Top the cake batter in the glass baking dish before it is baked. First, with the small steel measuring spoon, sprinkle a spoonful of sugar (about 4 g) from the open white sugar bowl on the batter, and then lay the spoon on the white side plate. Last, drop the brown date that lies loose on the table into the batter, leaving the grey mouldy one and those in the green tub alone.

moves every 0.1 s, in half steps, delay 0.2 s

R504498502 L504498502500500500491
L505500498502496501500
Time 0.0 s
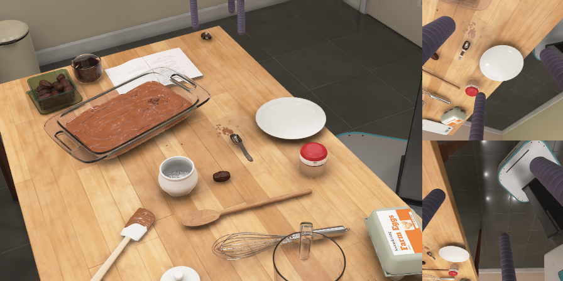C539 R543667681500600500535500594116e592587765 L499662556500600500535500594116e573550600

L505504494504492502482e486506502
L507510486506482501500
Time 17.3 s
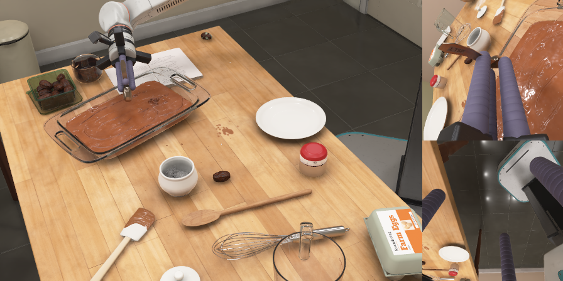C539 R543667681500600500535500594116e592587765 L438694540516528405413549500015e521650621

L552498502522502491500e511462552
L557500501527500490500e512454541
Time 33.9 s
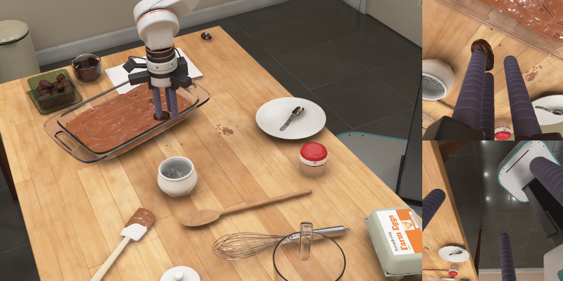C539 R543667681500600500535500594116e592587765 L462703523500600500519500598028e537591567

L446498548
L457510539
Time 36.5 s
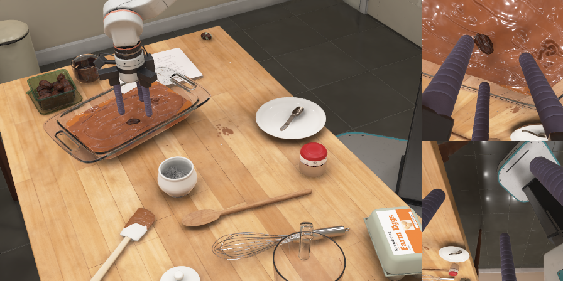C539 R543667681500600500535500594116e592587765 L442710540500600500519500598066e526607575

L504426502
L504434502
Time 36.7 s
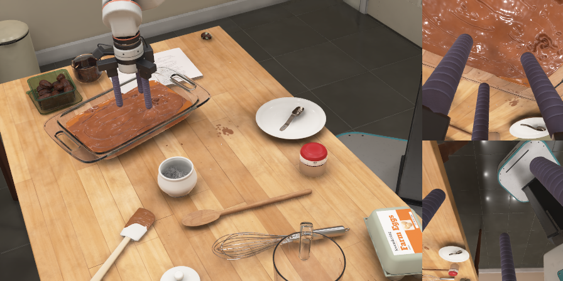C539 R543667681500600500535500594116e592587765 L443703540500600500519500598070e528603575

L504450502
L504466502
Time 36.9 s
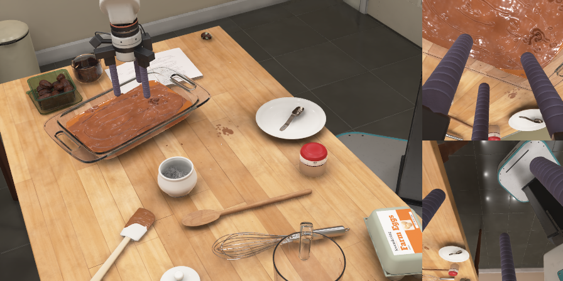C539 R543667681500600500535500594116e592587765 L443695540500600500519500598070e529599576

L504480502
hold
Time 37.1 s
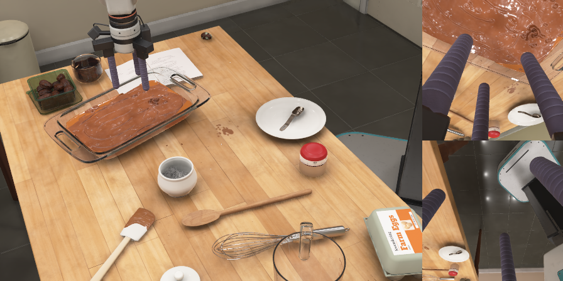C539 R543667681500600500535500594116e592587765 L443690540500600500519500598070e530597576

hold
L504496502
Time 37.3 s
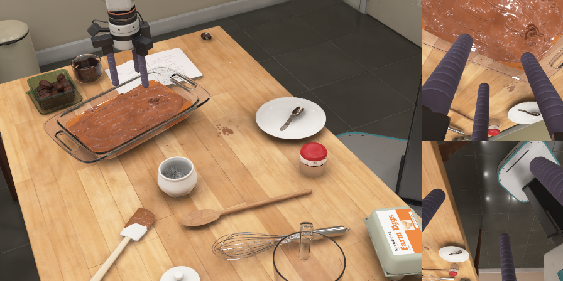C539 R543667681500600500535500594116e592587765 L443689540500600500519500598070e530596576

hold
hold
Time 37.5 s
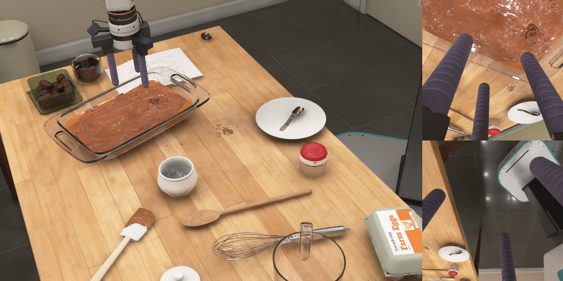C539 R543667681500600500535500594116e592587765 L443689540500600500519500598070e530596576

hold
hold
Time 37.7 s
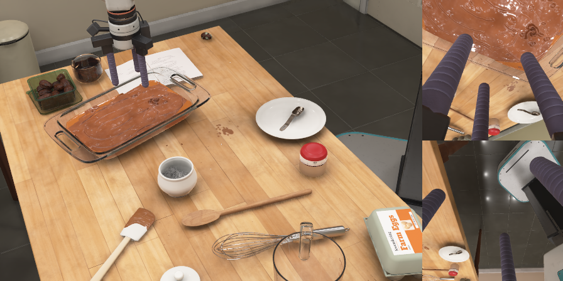C539 R543667681500600500535500594116e592587765 L442689540500600500519500598070e530596576

hold
hold
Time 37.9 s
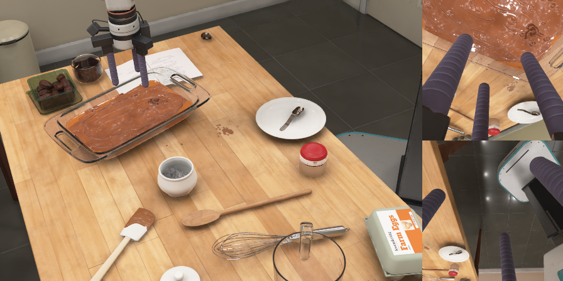C539 R543667681500600500535500594116e592587765 L443689540500600500519500598070e530596576

hold
hold
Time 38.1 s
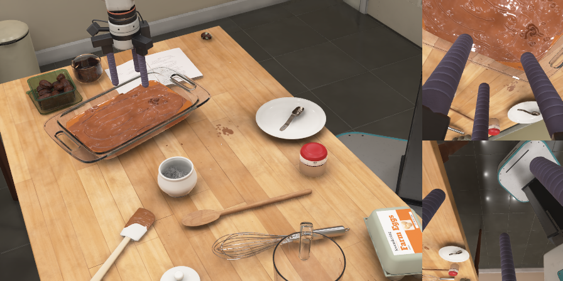C539 R543667681500600500535500594116e592587765 L442689540500600500519500598070e530596576

hold
hold
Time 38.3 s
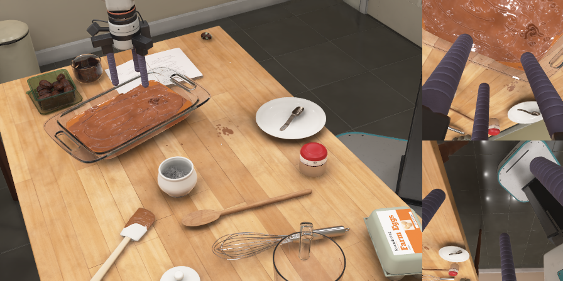C539 R543667681500600500535500594116e592587765 L442689540500600500519500598070e530596576

hold
hold
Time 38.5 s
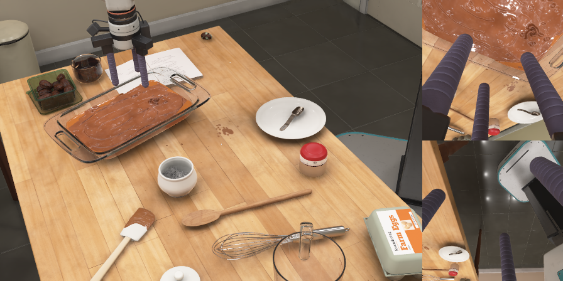C539 R543667681500600500535500594116e592587765 L442689540500600500519500598070e530596576

hold
hold
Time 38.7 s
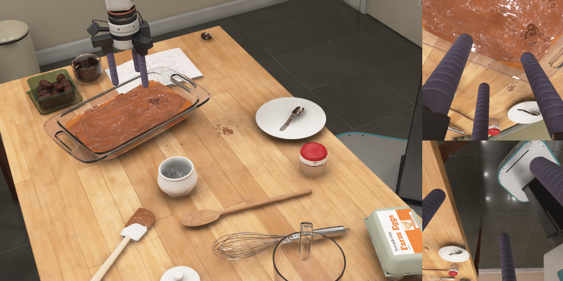C539 R543667681500600500535500594116e592587765 L442689540500600500519500598070e530596576

hold
hold
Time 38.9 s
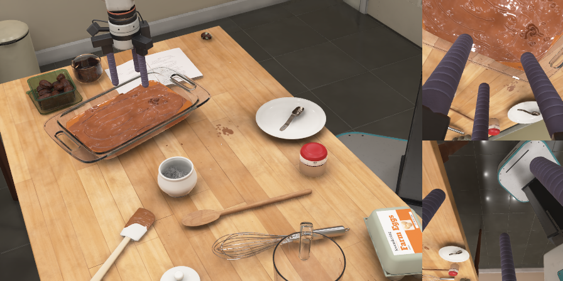C539 R543667681500600500535500594116e592587765 L442689540500600500519500598070e530596576

hold
hold
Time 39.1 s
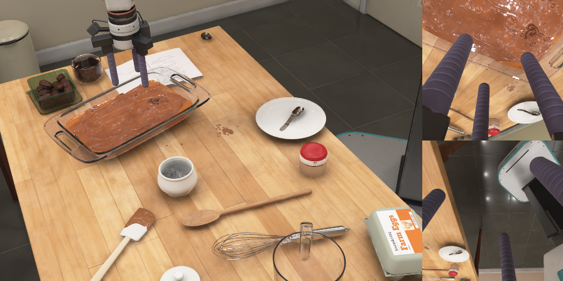C539 R543667681500600500535500594116e592587765 L442689540500600500519500598070e530596576

hold
hold
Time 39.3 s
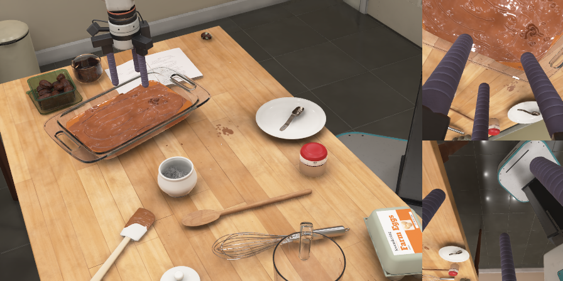C539 R543667681500600500535500594116e592587765 L442689540500600500519500598070e530596576

done
